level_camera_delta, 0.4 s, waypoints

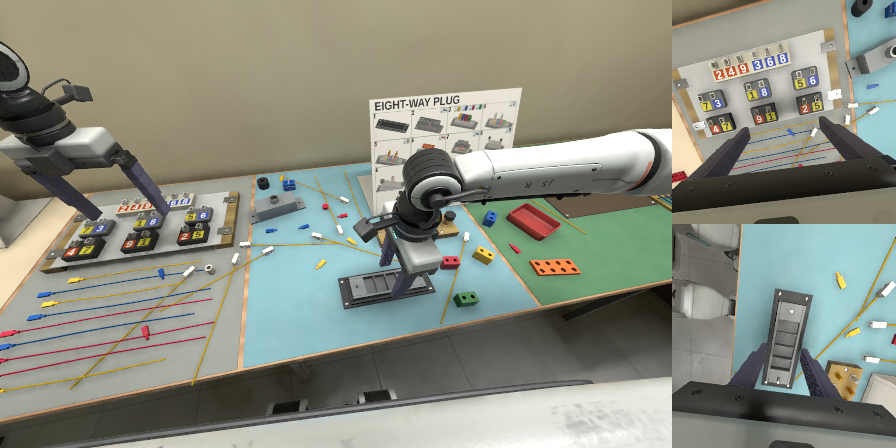R 119 439 224, 0 100 0, -21 0 98, 60. L -432 338 322, 0 100 0, 100 0 10, 128. Base. Head -6 50. Camera 485, 0 76 64, 100 0 0

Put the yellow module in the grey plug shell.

R575469522500476500500 L500500500 E500500
